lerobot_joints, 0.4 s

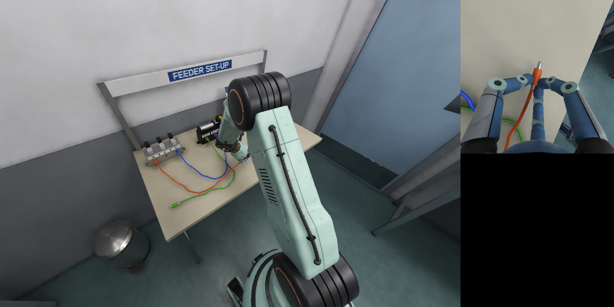R joints 13 34 106 118 -39 35, 467 -257 60, 4 -60 -80, -100 -7 0, 7, tips 0 -16 145, 4 7 143, -7 7 143. Torso joints 279. Base. Camera 38 163 682, 57 -41 -71, -58 -81 0
{"j1.pos": 12.7, "j2.pos": 33.5, "j3.pos": 106.4, "j4.pos": 118.4, "j5.pos": -38.5, "j6.pos": 35.4, "grip.pos": 5, "thumb_x.pos": 0.0, "thumb_y.pos": -16.4, "thumb_z.pos": 144.9, "index_x.pos": 3.8, "index_y.pos": 6.8, "index_z.pos": 143.4, "middle_x.pos": -7.3, "middle_y.pos": 7.0, "middle_z.pos": 143.3, "t1.pos": 279.2, "forward.pos": 0.0, "left.pos": 0.0, "turn_left.pos": 0.0}

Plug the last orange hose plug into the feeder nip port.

{"j1.pos": 14.8, "j2.pos": 31.2, "j3.pos": 110.9, "j4.pos": 92.7, "j5.pos": -27.4, "j6.pos": 47.7, "grip.pos": 9, "thumb_x.pos": 0.0, "thumb_y.pos": 6.6, "thumb_z.pos": 130.9, "index_x.pos": -19.2, "index_y.pos": -11.2, "index_z.pos": 121.3, "middle_x.pos": 16.7, "middle_y.pos": -10.0, "middle_z.pos": 122.3, "t1.pos": 279.2, "forward.pos": 0.1, "left.pos": 0.0, "turn_left.pos": 0.0}
